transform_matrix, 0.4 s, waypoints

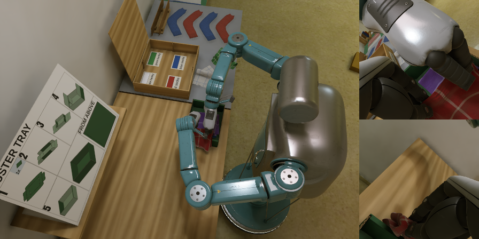R 383 -17 138, 0 1 -100, 3 100 1, 0, tips 15 36 125, 21 49 125, 8 50 126. L 455 -20 138, 0 -2 -100, 4 100 -2, 0, tips 15 -36 124, 22 -50 126, 4 -51 125. Base. Camera 360 612 1256, 13 -50 -85, -97 -25 0
right matrix: -0.999 0.033 -0.001 0.383 0.033 0.999 0.006 -0.017 0.001 0.005 -1.000 0.138; gripper: 0.000; thumb: 0.015 0.036 0.125; index: 0.021 0.049 0.125; middle: 0.008 0.050 0.126
left matrix: -0.999 0.036 -0.001 0.455 0.036 0.999 -0.024 -0.020 0.000 -0.024 -1.000 0.138; gripper: 0.000; thumb: 0.015 -0.036 0.124; index: 0.022 -0.050 0.126; middle: 0.004 -0.051 0.125
base: 0.000 0.000 0.000

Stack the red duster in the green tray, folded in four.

right matrix: -1.000 -0.015 -0.002 0.377 -0.015 1.000 0.002 -0.109 0.002 0.002 -1.000 0.094; thumb: 0.019 0.068 0.111; index: 0.019 0.032 0.117; middle: 0.005 0.039 0.120
left matrix: -1.000 -0.012 0.001 0.450 -0.012 1.000 -0.026 -0.109 0.000 -0.026 -1.000 0.093; thumb: 0.018 -0.066 0.111; index: 0.018 -0.029 0.116; middle: 0.004 -0.043 0.121
